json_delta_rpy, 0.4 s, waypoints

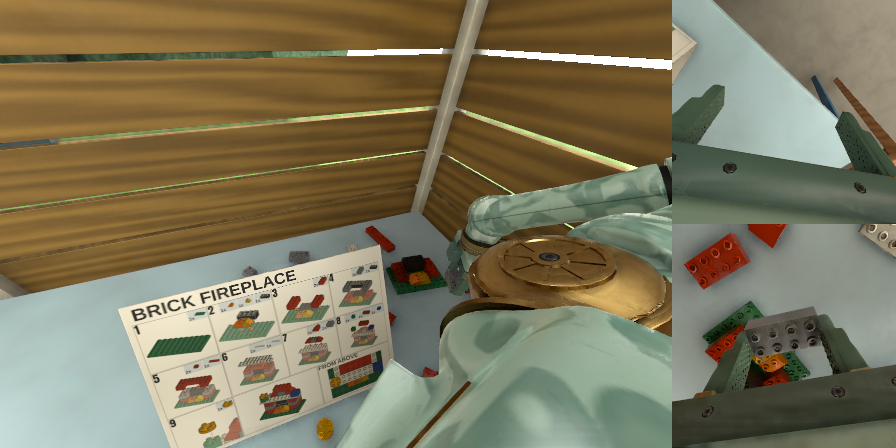R 159 -529 830, 0 -1 -100, -51 86 -1, 63. L 351 291 1010, 0 0 -100, 0 100 0, 110. Base. Head -48 40. Camera 154 -63 1309, 51 -57 -64, -74 -67 0

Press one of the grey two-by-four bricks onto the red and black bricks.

{"right": {"position": {"x": 68.5, "y": -53.2, "z": 2.2}, "rotation": {"roll": 0.0, "pitch": -0.1, "yaw": 18.7}, "grip": 0.48}, "left": {"position": {"x": 0.2, "y": -0.3, "z": -0.2}}}
